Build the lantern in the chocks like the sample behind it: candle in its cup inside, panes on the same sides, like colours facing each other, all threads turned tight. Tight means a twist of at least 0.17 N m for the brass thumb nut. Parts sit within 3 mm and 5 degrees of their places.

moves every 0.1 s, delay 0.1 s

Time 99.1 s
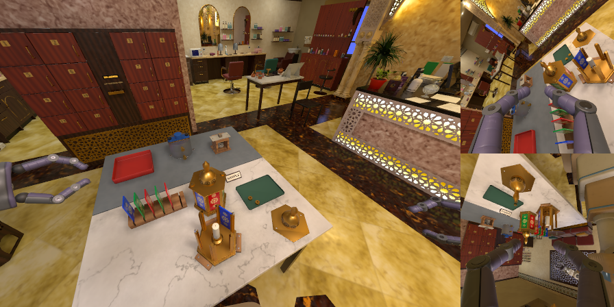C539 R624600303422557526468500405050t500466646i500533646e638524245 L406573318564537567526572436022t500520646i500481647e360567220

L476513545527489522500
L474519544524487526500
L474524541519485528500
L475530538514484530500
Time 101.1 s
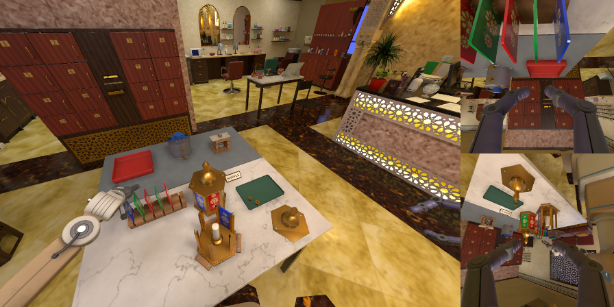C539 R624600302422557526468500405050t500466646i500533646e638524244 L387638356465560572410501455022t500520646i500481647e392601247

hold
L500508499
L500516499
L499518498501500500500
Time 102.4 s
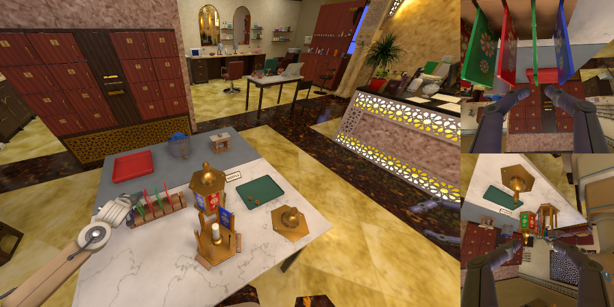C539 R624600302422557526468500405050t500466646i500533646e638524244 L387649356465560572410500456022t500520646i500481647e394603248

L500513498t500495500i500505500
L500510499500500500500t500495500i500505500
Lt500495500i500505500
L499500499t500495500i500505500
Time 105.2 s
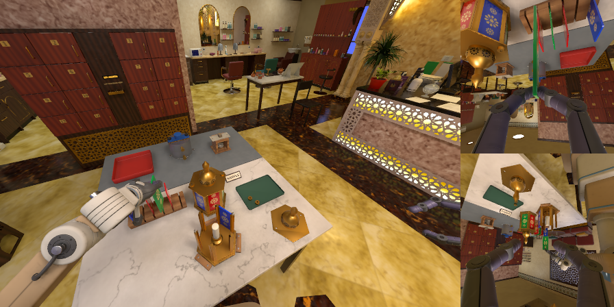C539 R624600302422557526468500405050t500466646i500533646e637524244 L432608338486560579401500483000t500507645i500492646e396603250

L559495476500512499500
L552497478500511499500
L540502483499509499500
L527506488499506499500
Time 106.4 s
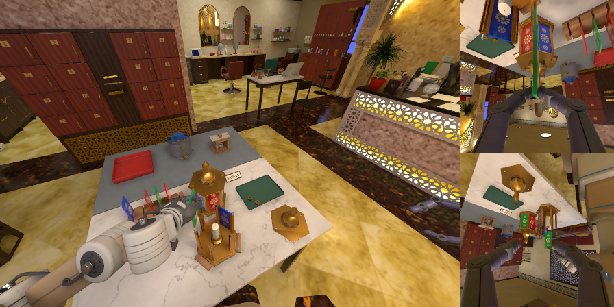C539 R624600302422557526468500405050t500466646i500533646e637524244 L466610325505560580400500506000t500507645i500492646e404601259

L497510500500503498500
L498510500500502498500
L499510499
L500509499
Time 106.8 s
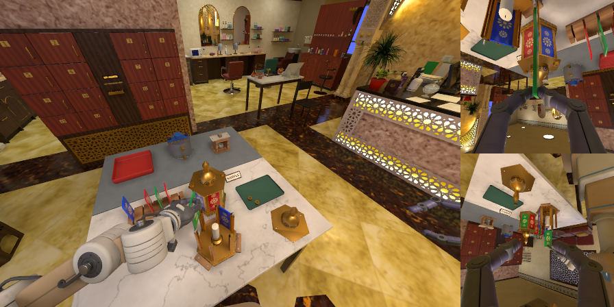C539 R624600302422557526468500405050t500466646i500533646e637524244 L466615326509561579401503510000t500507645i500492646e400601258

L499505499
hold
hold
hold
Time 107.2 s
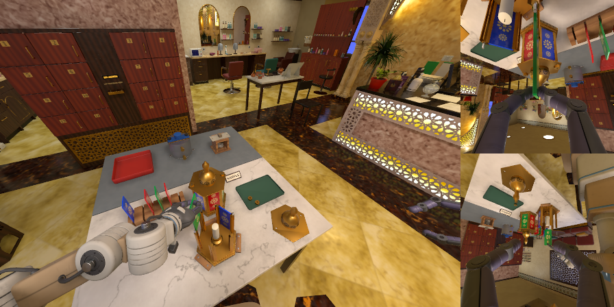C539 R624600302422557526468500405050t500466646i500533646e637524244 L466618326510561579401503510000t500507645i500492646e398598260

L500508498
L501519498500501499500
L501529499
L501538498
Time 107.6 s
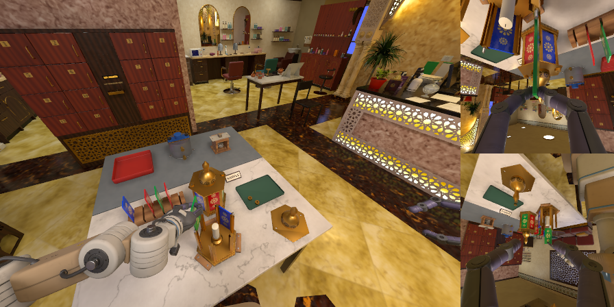C539 R624600302422557526468500405050t500466646i500533646e637524244 L466622326510561579401503510000t500507645i500492646e395591265

L499545498
L497548497
L498542497499500500500
L498534497
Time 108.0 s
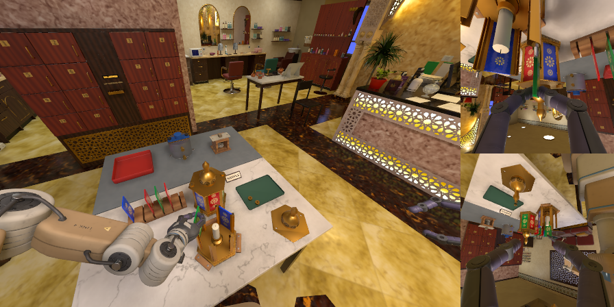C539 R624600302422557526468500405050t500466646i500533646e637524244 L466640326510560579401504510000t500507645i500492646e404567284

L498523497
L499516498
L499509498
L499505498
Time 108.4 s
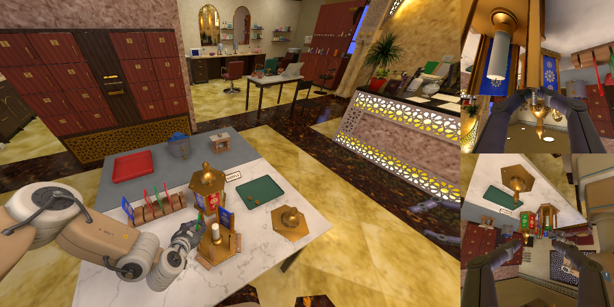C539 R624600302422557526468500405050t500466646i500533646e637524244 L466652326510560579401504510000t500507645i500492646e412569287

Lt500478487i500535476
hold
hold
L499499498t500483491i500528484
L499497499t500494498i500510496
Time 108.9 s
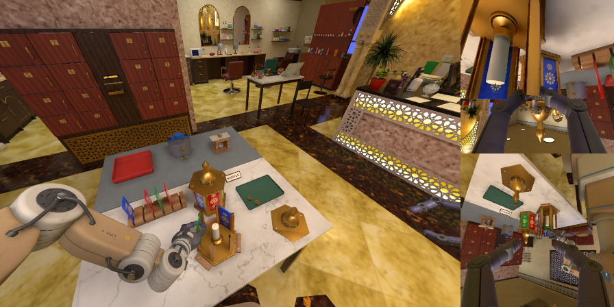C539 R624600302422557526468500405050t500466646i500533646e637524244 L466653326510561579401504510000t500507645i500492646e412569287

L500494499t500501500i500499500
L499490499t500503500i500497500
L498484500t500504499i500495499
L497480502500499499500t500510500i500490500
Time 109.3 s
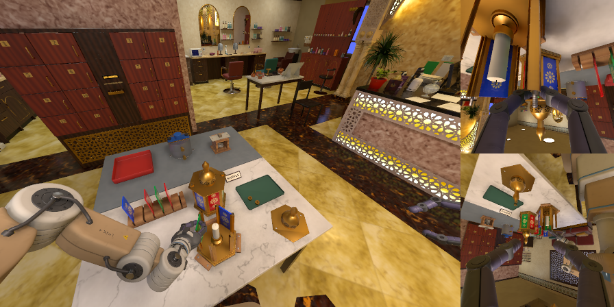C539 R624600302422557526468500405050t500466646i500533646e637524244 L466651326510561579401504510003t500510646i500490647e411569286

L488481510500496500500
L478485519501493501500i500494501
L468492529501489501500i500498500
L460498538500486500500e485510489
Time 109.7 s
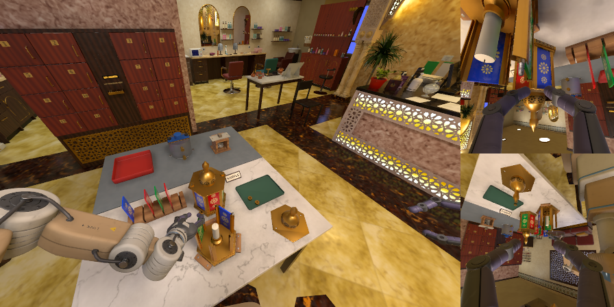C539 R624600302422557526468500405050t500466646i500533646e637524244 L461644331505561579400503504021t500519646i500481647e402569283

L456501541500485500500
L455501543500484501500
L455501543500484501500
L454502542500484501500
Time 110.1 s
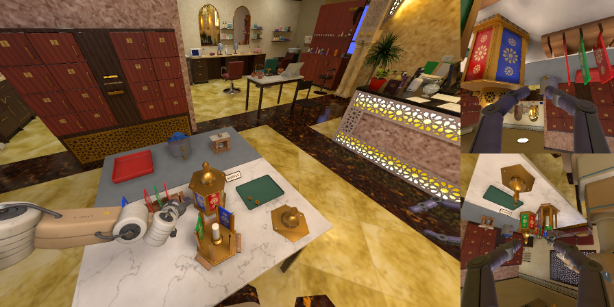C539 R624600302422557526468500405050t500466646i500533646e637524244 L442644349487561578402502482022t500520646i500481647e397573279

L459502537501486501500
L466502532501488501500
L475504524500491501500
L485506515500495501500
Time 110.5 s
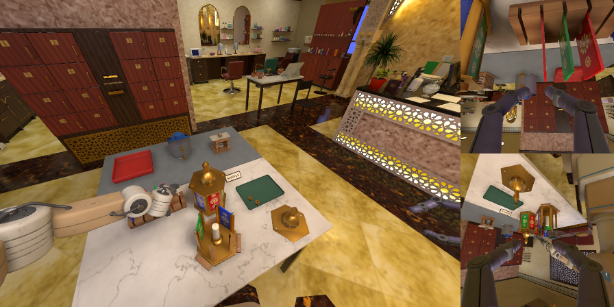C539 R624600302422557526468500405050t500466646i500533646e637524244 L423646366469561573408501461022t500520646i500481647e402576280

L492506508501497500500
L495505503
hold
L499500499
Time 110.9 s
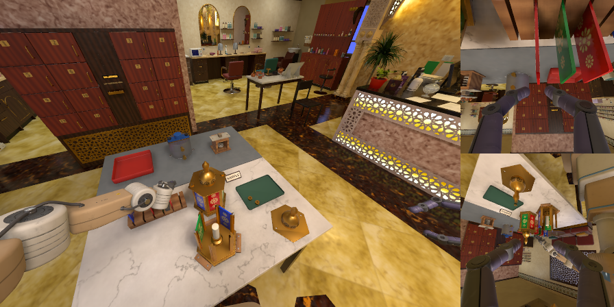C539 R624600302422557526468500405050t500466646i500533646e637524243 L418649371465560571410501456022t500520646i500481647e407577281

hold
hold
L500505498500501501500t500498500i500502500
L500512498t500496500i500505500
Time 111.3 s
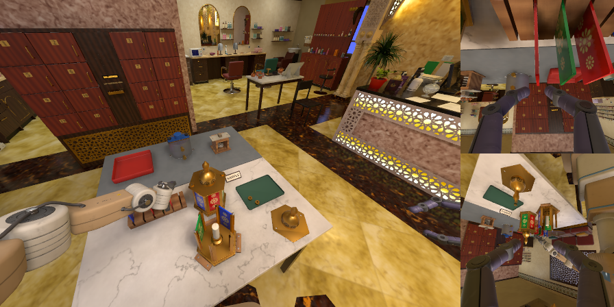C539 R624600302422557526468500405050t500466646i500533646e637524244 L418649371465560572410501456022t500520646i500481647e407577281

L499513498t500496500
L499510498t500496500i500505500
Lt500496500i500505500
L499500498t500496500i500505500
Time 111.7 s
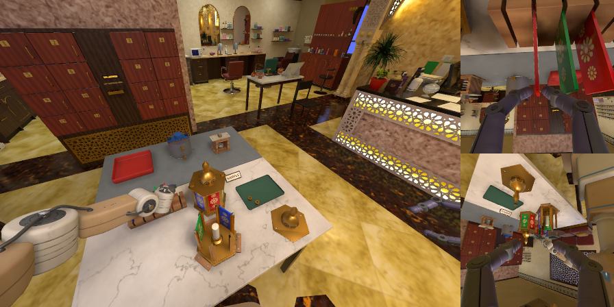C539 R624600302422557526468500405050t500466646i500533646e637524244 L418655371465560572410500456013t500515646i500486647e410580281

Lt500496500i500505500
Lt500496500i500505500
Lt500496500i500505500
L499498499t500499500i500502499
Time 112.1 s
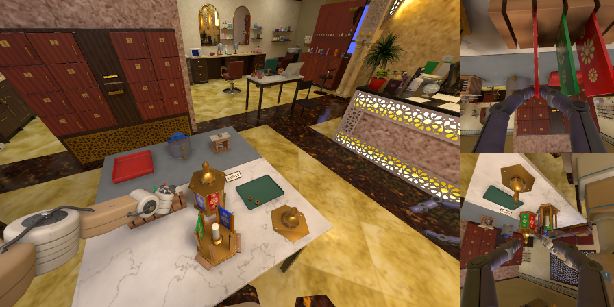C539 R624600302422557526468500405050t500466646i500533646e637524244 L418655371465560572410500456003t500511646i500491647e410580281

L499496499t500491495i500515492
L499493499t500482490i500528483
L499486499t500476486i500534477
L500479499e492488504
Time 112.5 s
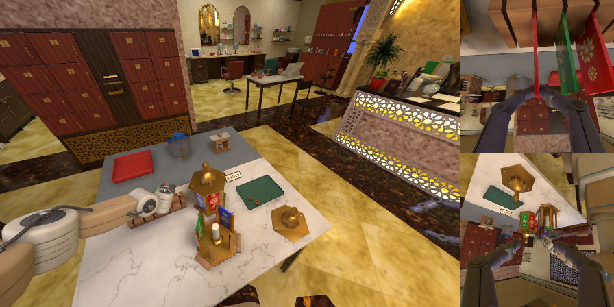C539 R624600302422557526468500405050t500466646i500533646e637524244 L418654371465560572410500456000t500509645i500493646e410580281

L499473498
L499469498
L499459499
L499447499
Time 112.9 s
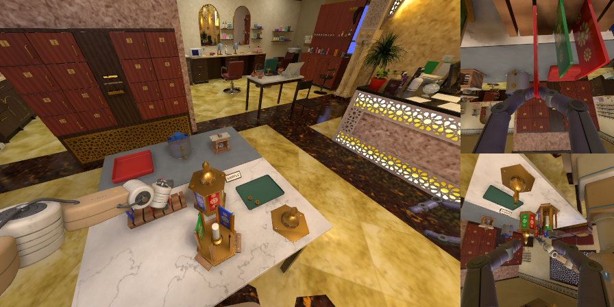C539 R624600302422557526468500405050t500466646i500533646e637524243 L418644371465560572410500457000t500508645i500493646e404574282

L500443498
L501441498500501500500e493483503
L507454491499505500500
L516468483500511500500
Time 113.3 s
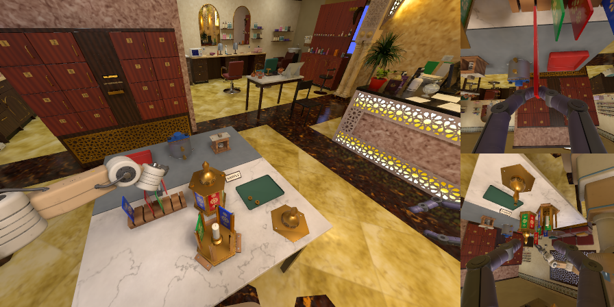C539 R624600302422557526468500405050t500466646i500533646e637524244 L419620370466560572409500458000t500508645i500493646e397567282

L527481472500518500500
L537490464500524500500
L543494459500528500500
L546495456499531500500
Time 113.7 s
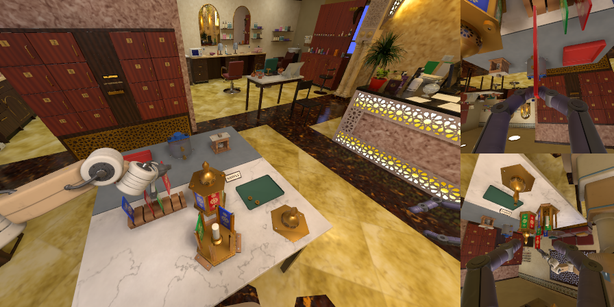C539 R624600302422557526468500405050t500466646i500533646e637524243 L431611360485560579402500482000t500508645i500493646e390567277

L546495456499531500500
L546496457499531500500e485497489
L547495457500531499500e489499490
L547495457500531499500e493501493
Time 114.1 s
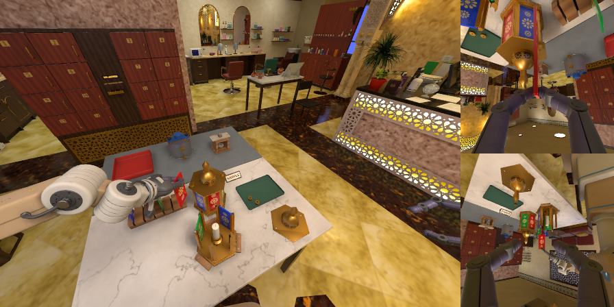C539 R624600302422557526468500405050t500466646i500533646e637524244 L452609342521560577404499527000t500508645i500493646e382566272

L547495457499532499500
L546497458499532500500
L545499459500530499500
L540501464500526499500
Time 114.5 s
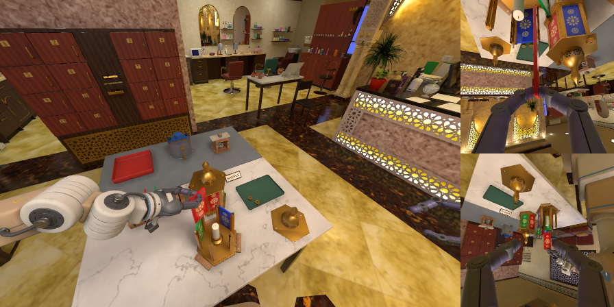C539 R624600302422557526468500405050t500466646i500533646e638524244 L473607324553560559426499567000t500508645i500493646e381566270

L531502472499521499500
L522505479499516500500
L513505486500510500500
L507504491500505499500
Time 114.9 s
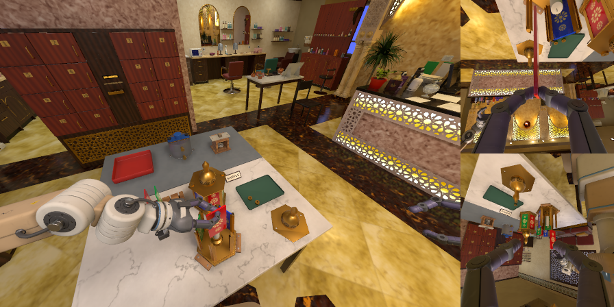C539 R624600302422557526468500405050t500466646i500533646e637524244 L488609311569561539451499587000t500508645i500493646e385569273

L502502496500502499500
L500500498
hold
hold
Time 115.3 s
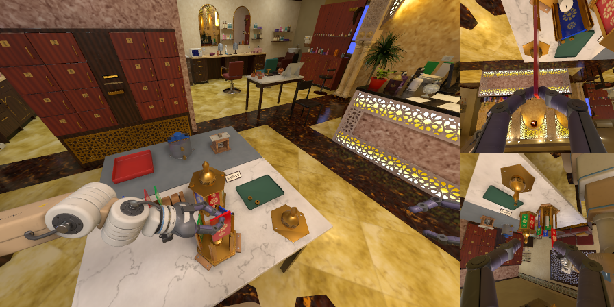C539 R624600302422557526468500405050t500466646i500533646e637524244 L490610309571560536455500589000t500508645i500493646e386570273

L499502500499502500500
L498507500498503500500
L498509499498503499500
L498510499
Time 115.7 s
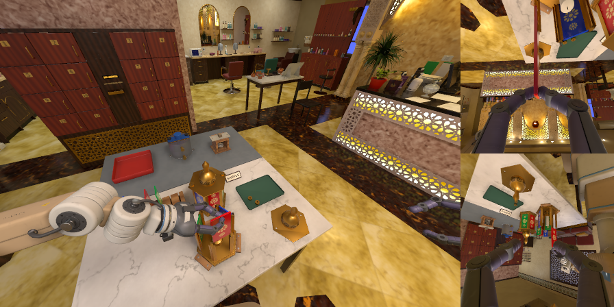C539 R624600302422557526468500405050t500466646i500533646e637524244 L490612310572561533457501590000t500508645i500493646e385571272

L498510499500501500500
L499508499
L499504499
hold
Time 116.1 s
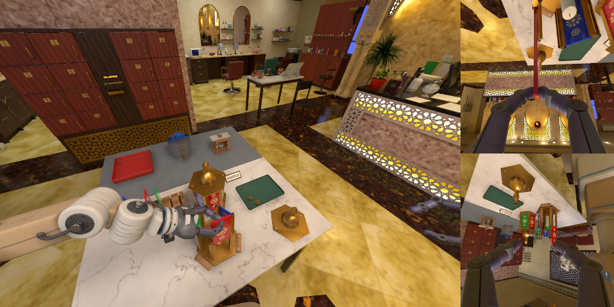C539 R624600302422557526468500405050t500466646i500533646e637524244 L490617310573561531459502591000t500508645i500493646e386574271

hold
L499499498
L499500498
L499508499
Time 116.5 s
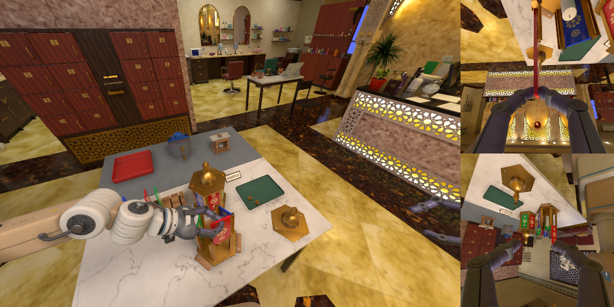C539 R624600302422557526468500405050t500466646i500533646e637524244 L490617310573561531459502591000t500508645i500493646e385574271

L499518499
L499529498
L499537499e505519491
L499542499e507519491
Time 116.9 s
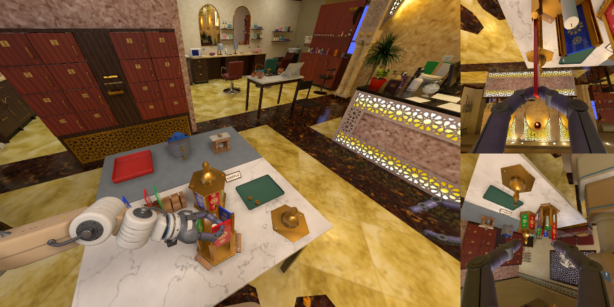C539 R624600302422557526468500405050t500466646i500533646e637524244 L490626310573561531459502591000t500508645i500493646e386579268

L499544498
L499540498
L499532499
L498522499
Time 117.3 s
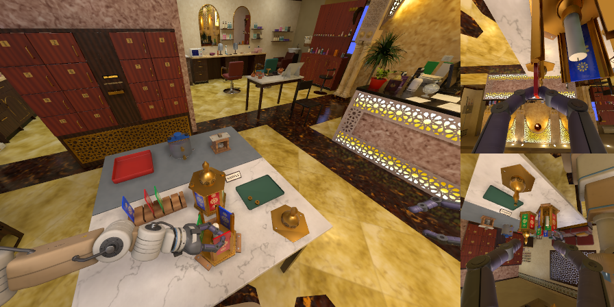C539 R624600302422557526468500405050t500466646i500533646e637524244 L490645310573561531459502591000t500508645i500493646e390588264

L498514498
L499508498
L499504499
L499501499
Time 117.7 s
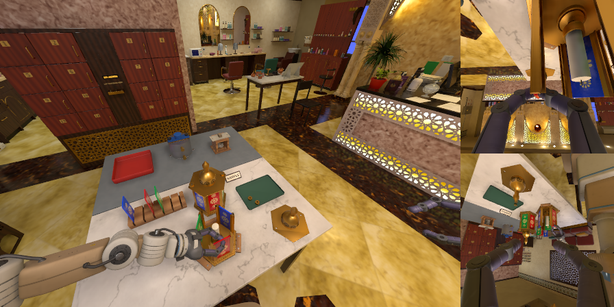C539 R624600302422557526468500405050t500466646i500533646e637524244 L490653310573561531459502591000t500508645i500493646e392591262

hold
hold
L499498499t500488495i500518491
L499497499t500501500i500501500
L500494499t500502500i500498500
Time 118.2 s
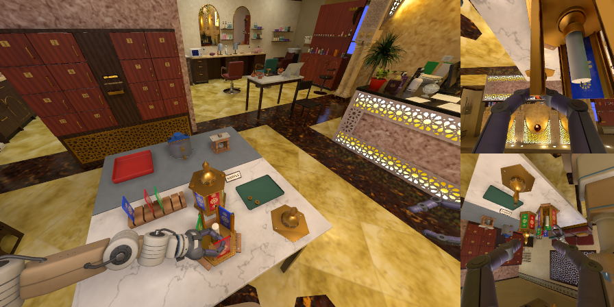C539 R624600302422557526468500405050t500466646i500533646e637524244 L490653310573561531459502591000t500509645i500493646e392591262

L499491499t500504500i500496500
L498486499t500509500i500490500
L497482501500499500500t500510500i500490500
L491480505500495500500t500506500
